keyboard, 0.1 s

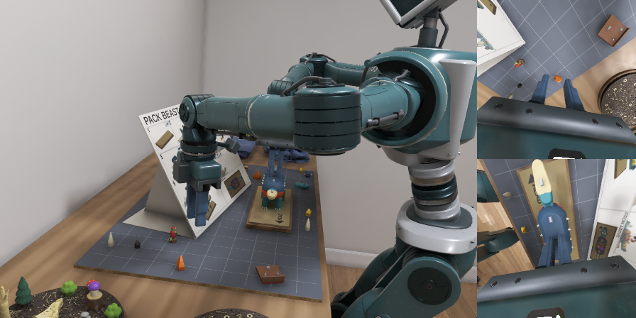R 119 345 1101, 0 100 0, -99 0 14, 8. L -60 351 799, 1 100 0, 48 0 -88, 30. Base. Camera 461, 2 28 96, 100 -7 0

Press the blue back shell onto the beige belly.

R> x1
